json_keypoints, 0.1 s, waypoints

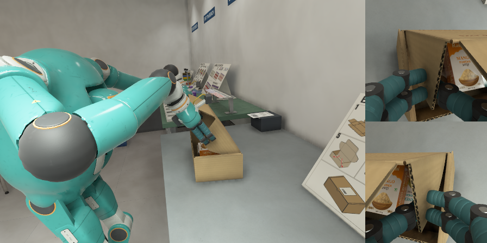R 489 -124 953, 50 32 -80, 20 -95 -25, 0, tips 0 -9 145, 12 8 145, -12 6 146. L 488 128 953, 49 -34 -80, -21 -94 27, 0, tips 0 10 145, 12 -7 145, -12 -5 146. Base. Camera 425 -733 1197, -2 96 -29, 100 -1 -9
{"right": {"points": [429.2, -162.5, 1049.1, 487.5, -114.7, 955.2, 491.4, -133.7, 950.1], "thumb": [0.0, -8.6, 145.0], "index": [11.5, 7.7, 144.6], "middle": [-11.5, 5.6, 145.9]}, "left": {"points": [429.6, 168.7, 1049.7, 485.9, 118.5, 955.9, 490.2, 137.2, 950.5], "thumb": [0.0, 10.1, 144.5], "index": [11.5, -6.7, 145.1], "middle": [-11.5, -4.5, 145.7]}, "base": [0.0, 0.0, 0.000]}

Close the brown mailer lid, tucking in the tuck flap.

{"right": {"points": [414.6, -163.2, 1021.9, 477.9, -113.5, 932.3, 483.0, -132.3, 927.7], "thumb": [0.0, 14.2, 131.2], "index": [11.5, -9.4, 138.4], "middle": [-11.5, -7.4, 139.8]}, "left": {"points": [414.8, 169.8, 1022.3, 476.6, 117.4, 933.2, 482.0, 136.3, 928.1], "thumb": [0.0, -10.6, 133.2], "index": [11.5, 11.3, 137.9], "middle": [-11.5, 11.1, 137.4]}, "base": [0.2, 0.0, 0.000]}
